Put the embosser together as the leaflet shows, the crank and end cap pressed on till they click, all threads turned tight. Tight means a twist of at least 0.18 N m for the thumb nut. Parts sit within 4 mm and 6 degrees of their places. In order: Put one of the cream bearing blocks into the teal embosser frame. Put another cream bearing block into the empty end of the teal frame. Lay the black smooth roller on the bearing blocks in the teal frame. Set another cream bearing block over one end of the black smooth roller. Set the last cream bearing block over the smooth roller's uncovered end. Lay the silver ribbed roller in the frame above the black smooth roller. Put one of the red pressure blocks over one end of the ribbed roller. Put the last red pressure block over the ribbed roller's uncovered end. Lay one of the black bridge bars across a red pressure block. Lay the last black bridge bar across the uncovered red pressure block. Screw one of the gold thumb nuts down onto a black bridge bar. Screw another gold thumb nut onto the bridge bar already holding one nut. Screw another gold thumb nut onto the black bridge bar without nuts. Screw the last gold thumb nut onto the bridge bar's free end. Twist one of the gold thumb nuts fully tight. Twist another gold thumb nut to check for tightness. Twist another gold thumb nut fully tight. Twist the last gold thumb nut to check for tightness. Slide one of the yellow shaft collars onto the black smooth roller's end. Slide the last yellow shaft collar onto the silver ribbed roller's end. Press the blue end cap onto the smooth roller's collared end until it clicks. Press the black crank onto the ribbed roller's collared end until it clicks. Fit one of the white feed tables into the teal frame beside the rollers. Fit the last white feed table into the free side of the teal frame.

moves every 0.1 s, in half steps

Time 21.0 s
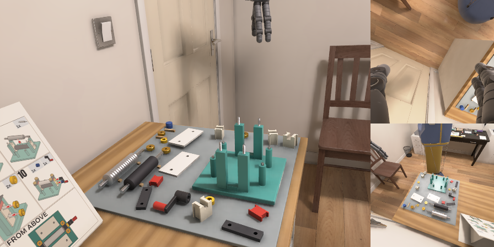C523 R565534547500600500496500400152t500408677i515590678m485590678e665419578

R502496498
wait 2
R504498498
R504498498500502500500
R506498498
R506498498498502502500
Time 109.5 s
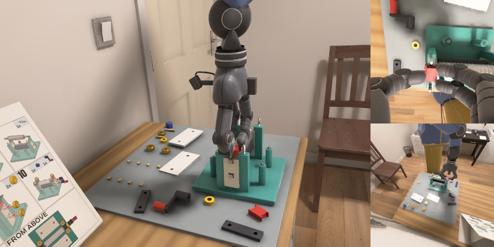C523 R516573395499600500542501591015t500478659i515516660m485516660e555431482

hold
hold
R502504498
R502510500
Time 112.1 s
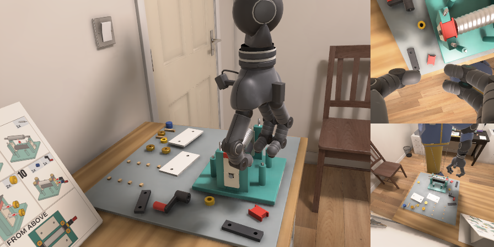C523 R525572375500600501576500566037t500470658i515529661m485529660e551435468

R506600492498514500500e472576484
R504594500
R504566498
R504528498
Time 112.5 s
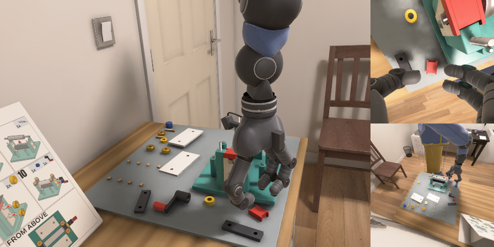C523 R526591374501600500579500561037t500470658i515529661m485529660e546449465

R502502498
hold
hold
R500524498t500505500i500494499m500495499
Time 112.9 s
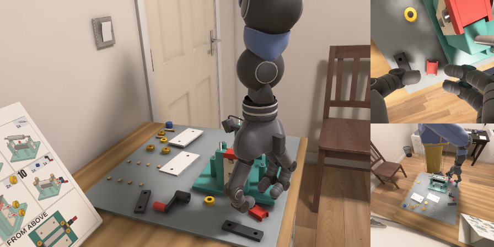C523 R526592374500600500579500561037t500470658i515529661m485529660e546449465

R500546498502500502500
R502534498m500495500
R502508498t500503500i500495500m500495500
Ri500495500m500495500
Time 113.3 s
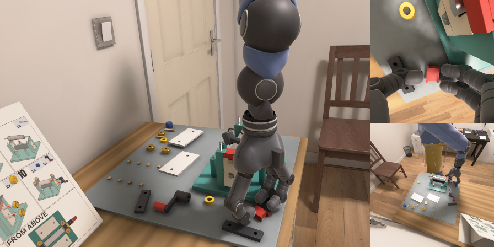C523 R526599374499600501579500561026t500475658i515522660m485523660e545454464

Rt500503500i500495500m500495500
Rt500503500i500495500m500495500
Rt500504500i500495500m500495500
Rt500504500i500495500m500495500
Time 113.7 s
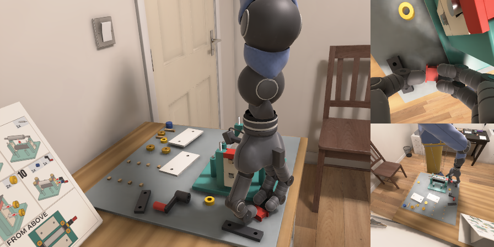C523 R526599374499600500579500561016t500478659i515516660m485517660e545454464

Rt500504500i500495500m500495500
Rt500499500i500495501m500500499
Ri500495500m500500499
Ri500495500
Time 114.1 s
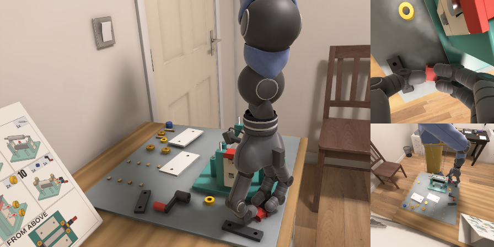C523 R526599374499600500579500561013t500478659i515510660m485517660e545454464

Rt500503498i500500499m500498499
Rt500506498i500499499m500496499
Rt500508497i500498498m500494498
Rt500506498i500497498m500495498
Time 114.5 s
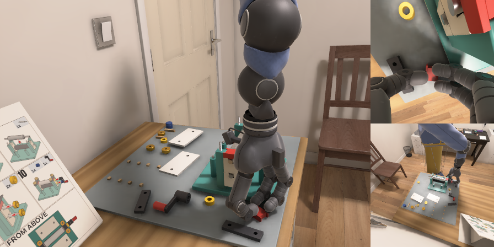C523 R526599374499600501579500561005t500483657i515508659m485513659e545454464

Rt500502502i500498501m500498501
Rt500502503m500497502
Rt500503502i500500502
Rt500505500m500496500
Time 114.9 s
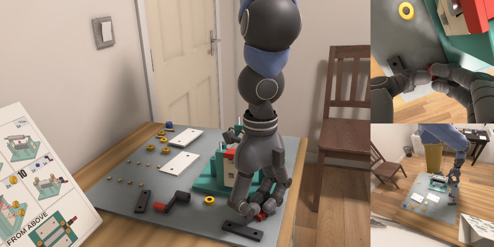C523 R526599374499600500579500561000t500488659i515507660m485509660e545454464

Rt500502500m500499500
Rt500502499i500498499m500498499
Rt500503498i500496498m500497498
Rt500505497i500495498m500495498
